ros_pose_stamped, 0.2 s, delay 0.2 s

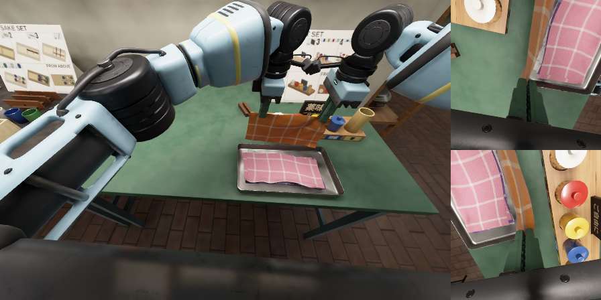R 578 -263 165, 2 -1 -100, 100 -3 2, 2. L 583 -83 165, 2 0 -100, -100 3 -2, 2. Base. Head 4 52. Camera 204 5 458, 61 4 -79, 7 -100 0
right_pose: {position: {x: 0.5777, y: -0.2627, z: 0.1651}, orientation: {x: 0.718, y: 0.696, z: 0.005, w: 0.011}}
right_gripper: {position: 0.0022}
left_pose: {position: {x: 0.5835, y: -0.0832, z: 0.1653}, orientation: {x: -0.696, y: 0.718, z: -0.005, w: 0.008}}
left_gripper: {position: 0.0021}
base: {forward: 0.0000, left: 0.0000, turn_left: 0.000}
head: {pan: 0.069, tilt: 0.909}

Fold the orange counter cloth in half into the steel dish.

right_pose: {position: {x: 0.6016, y: -0.2618, z: 0.1599}, orientation: {x: 0.717, y: 0.695, z: 0.030, w: 0.040}}
right_gripper: {position: 0.0031}
left_pose: {position: {x: 0.6076, y: -0.0828, z: 0.1602}, orientation: {x: -0.696, y: 0.716, z: -0.032, w: 0.037}}
left_gripper: {position: 0.0030}
base: {forward: 0.0002, left: 0.0001, turn_left: 0.000}
